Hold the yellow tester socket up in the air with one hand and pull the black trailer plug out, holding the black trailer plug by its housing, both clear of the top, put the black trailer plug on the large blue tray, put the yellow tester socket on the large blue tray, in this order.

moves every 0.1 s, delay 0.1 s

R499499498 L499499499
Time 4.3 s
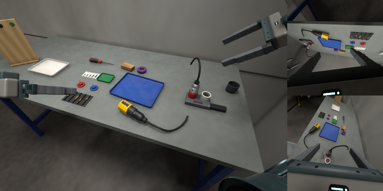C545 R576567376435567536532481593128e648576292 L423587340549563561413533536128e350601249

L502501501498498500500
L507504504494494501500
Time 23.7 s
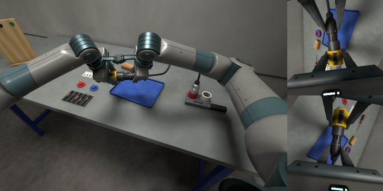C545 R485606386477583552495446584040e581576351 L460607385515583554505554416054e384570300

R517501505497502500500 L487498498
R514508514492506501500 L479499497
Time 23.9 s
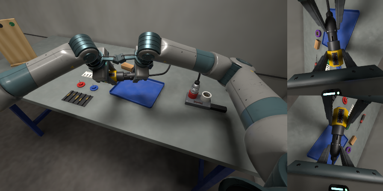C545 R487606387478583551495446584040e581576351 L460607385514583554505554416054e384570300

R503514524487510502500 L476499497
R491520530483512502500 L477499497
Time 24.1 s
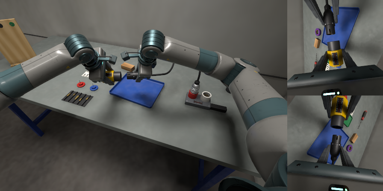C545 R489607389479585548499451587040e584576351 L456607385515583554505554416054e381570298

R486521533481513501500 L481499498
R485521533481513502500
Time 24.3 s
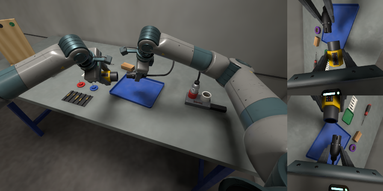C545 R488611395481590539506461592040e581577351 L452607385515583554505554416054e379570296

R485520533481514502500
R485522533481514502500
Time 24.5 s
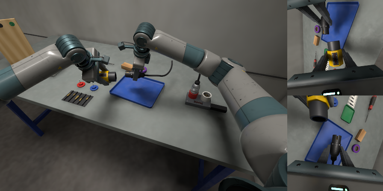C545 R486615401483594529514473595040e575577353 L451607385515583554505554416054e378570295

R485524532482513502500 L500498499
R486532529484512502500
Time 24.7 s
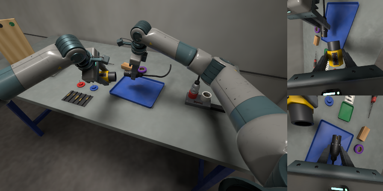C545 R483619407484597519522485596040e567577354 L451607385515583554505554416054e377570295

R488538524487510502500
R492540515492507501500
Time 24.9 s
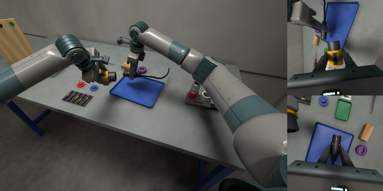C545 R480625412484598510529495596040e560577355 L451607385515583554505554416054e377570295

R496537507
R499528501
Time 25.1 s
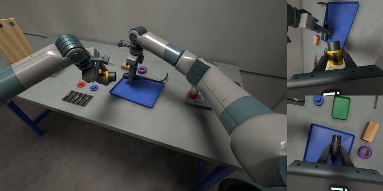C545 R479632415483598505533501595040e554578355 L451607385515583554505554416054e378570295

R501519499
R501510498
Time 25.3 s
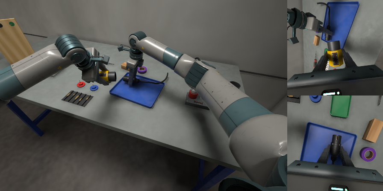C545 R479637415484598506533500594040e553581354 L451607385515583554505554416054e377570295

hold
hold
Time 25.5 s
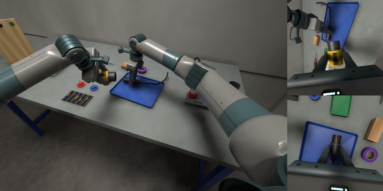C545 R479639415484598506533500594040e553582354 L451607385515583554505554416054e377570295

R500500499500500500521
hold
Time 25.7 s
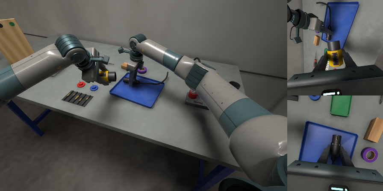C545 R479639415483598506533500594040e553582354 L450607385515583554505554416054e377570295

hold
hold
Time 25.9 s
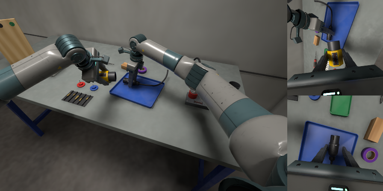C545 R479640415483598506533500594061e553582354 L451607385515583554505554416054e377570295

R500497498
R501488498
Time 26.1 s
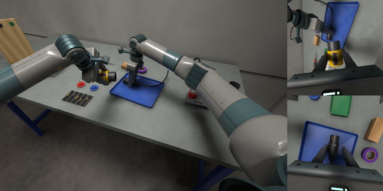C545 R479640415483598506533500594061e553583354 L451607385515583554505554416054e377570295

R503476498
R507459497
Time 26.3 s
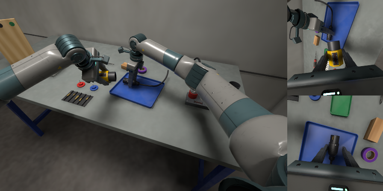C545 R479638415483598506533500594061e553582354 L451607385515583554505554416054e377570295

R514449495
R528448493
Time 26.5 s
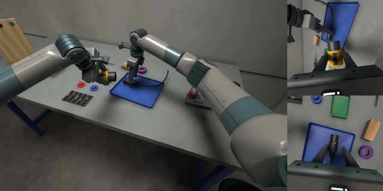C545 R480631415483598506533500594061e554580355 L451607385515583554505554416054e377570295

R542455490
R554465489
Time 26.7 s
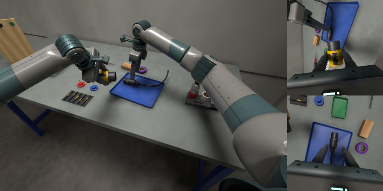C545 R485622414483598507533499594061e558575355 L451607385515583554505554416054e378570295

R560472487
R563477487
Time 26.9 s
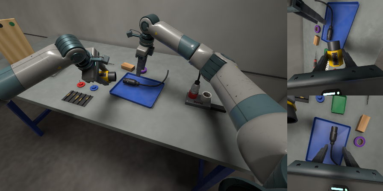C545 R495616412483598507533499594061e567573355 L451607385515583554505554416054e377570295

R562479487
R558480488
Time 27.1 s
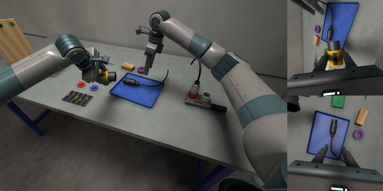C545 R505612410483598507533499594061e576572353 L450607385515583554505554416054e377570295

R552482489
R540485491
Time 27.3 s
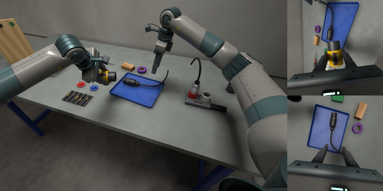C545 R515609408483598507533499594061e585571351 L450607385515583554505554416054e377570295

R528490493
R514494495
